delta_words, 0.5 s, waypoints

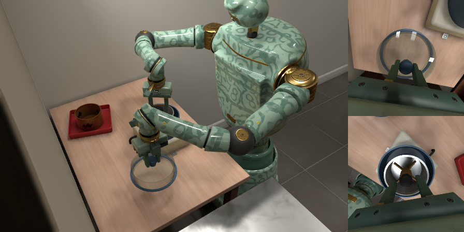R -85 755 945, 1 100 0, -99 1 11, 50. L -101 790 685, -1 100 0, 86 1 52, 33. Base. Camera 1695, -2 65 76, 100 3 0

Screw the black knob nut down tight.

R left 35 up 33 away 69 ccw 1 open 30 L right 6 up 91 away 85 tipaway 0 close 31 B500500500
